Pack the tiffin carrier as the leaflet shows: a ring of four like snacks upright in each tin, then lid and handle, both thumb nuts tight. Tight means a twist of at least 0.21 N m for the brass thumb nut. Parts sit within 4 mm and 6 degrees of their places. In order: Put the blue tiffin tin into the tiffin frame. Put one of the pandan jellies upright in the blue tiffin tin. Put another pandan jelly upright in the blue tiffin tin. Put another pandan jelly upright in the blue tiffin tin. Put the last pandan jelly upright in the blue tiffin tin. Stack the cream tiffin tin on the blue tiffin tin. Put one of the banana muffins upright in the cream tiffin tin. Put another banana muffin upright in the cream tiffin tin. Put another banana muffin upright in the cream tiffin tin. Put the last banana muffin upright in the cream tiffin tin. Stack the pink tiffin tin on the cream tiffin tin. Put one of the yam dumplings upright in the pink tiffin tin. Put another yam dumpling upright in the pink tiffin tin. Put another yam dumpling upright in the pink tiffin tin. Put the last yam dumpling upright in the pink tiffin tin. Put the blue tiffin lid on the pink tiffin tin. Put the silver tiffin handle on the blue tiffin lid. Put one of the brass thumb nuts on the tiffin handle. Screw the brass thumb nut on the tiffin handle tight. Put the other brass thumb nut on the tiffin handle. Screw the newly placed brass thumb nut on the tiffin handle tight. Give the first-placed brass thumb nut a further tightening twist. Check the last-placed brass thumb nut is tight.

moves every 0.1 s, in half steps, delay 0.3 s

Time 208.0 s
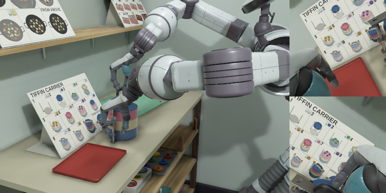C517 R472599606501600500409501541008t521542653i529569655m505570654e553508690 L470627544500600499597500476028t521475653i522409655m509446593e549543438

R504500501500506500500
R504500500500506500500
R501500496500504500500
hold
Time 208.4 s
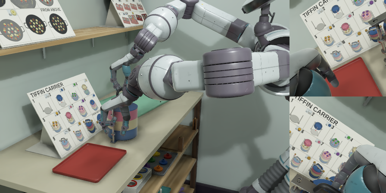C517 R472599606501600500408501540008t521542653i529569655m505570654e553508690 L470627544500600499597500476028t521475653i522409655m509446593e549543438

R498500499500498500500
R497502501500496500500
R499508502
hold
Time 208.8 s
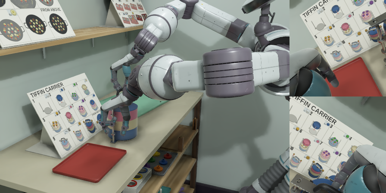C517 R472599606501600500410501543008t521542653i529569654m505570654e553508689 L470627544500600499597500476028t521475653i522409655m509446593e549543438

R500504500
hold
hold
hold
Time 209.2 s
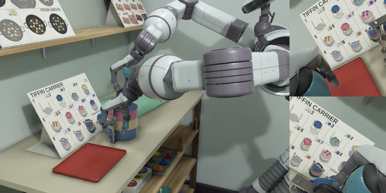C517 R472601606501600500409501541008t521542653i529569654m505570654e552509690 L470627544500600499597500476028t521475653i522409655m509446593e549543438

R504506501
R506512502498500499500
R504514501
R502512501t501509498i500494498m500497499
R500508500t500503499i500498499m500499499e499498497
Rt500499500i500501500m500501500
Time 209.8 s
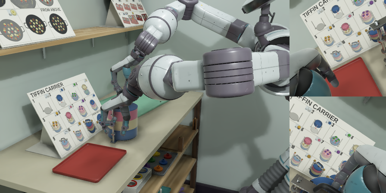C517 R473602606501600499409501541008t521542653i529569654m505570654e552510690 L470627544500600499597500476028t521475653i522409655m509446593e549543438

hold
Rt500499500i500501500m500501500
Ri500501500m500501500
Rt500497500i500503500m500503500
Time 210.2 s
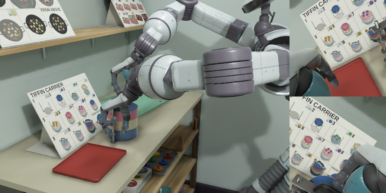C517 R472603606501600499409501541010t521541653i529570655m505571654e552510690 L470626544500600499597500476028t521475653i522409655m509446593e549542439

Rt500493500i500509500m500509500
Rt500492500i500510500m500510500
Rt500495500
Rt500499500
